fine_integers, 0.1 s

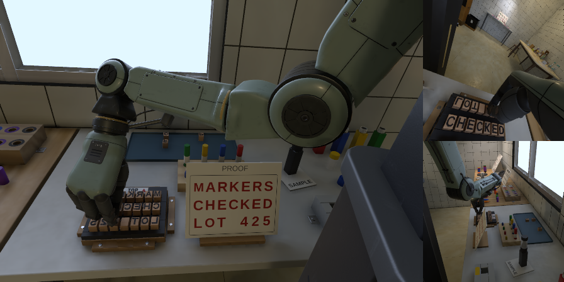R 62 436 60, 0 0 -100, -100 -1 0, 0, tips 19 50 148, 22 63 151, 8 54 76, -14 52 68. Base. Camera -239 199 470, 83 14 -54, 22 -97 8
6182,43579,6033,-22368,22049,-29,0,1852,5016,14802,2218,6304,15057,833,5366,7581,-1365,5164,6799,0,0,0

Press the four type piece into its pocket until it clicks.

6092,43444,4546,-22360,22045,-22,0,2046,6177,14413,2434,4909,14546,829,5372,7605,-1365,5163,6697,-2,-2,-1
